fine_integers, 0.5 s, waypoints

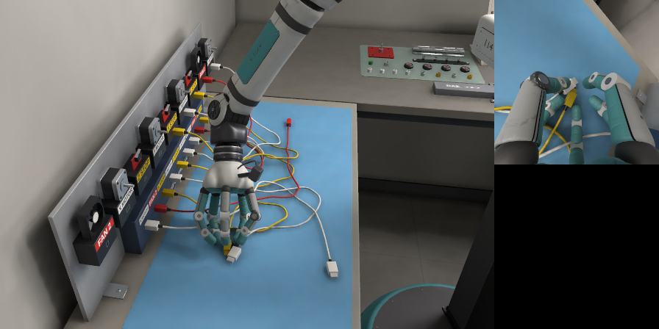R 679 54 35, 11 69 -72, 90 -38 -22, 42, tips 0 -29 147, 27 -9 147, 17 24 147, -17 24 146, -28 -9 147. Camera 723 708 688, -10 -80 -59, -99 14 -1
67941,5422,3451,-21212,-12870,-6523,4205,0,-2884,14671,2733,-875,14688,1720,2352,14710,-1677,2378,14644,-2798,-912,14650

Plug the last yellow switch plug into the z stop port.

67853,5154,2251,-21225,-12864,-6546,1720,0,-1488,14677,1399,-501,14705,869,1135,14728,-901,1306,14698,-1532,-458,14692
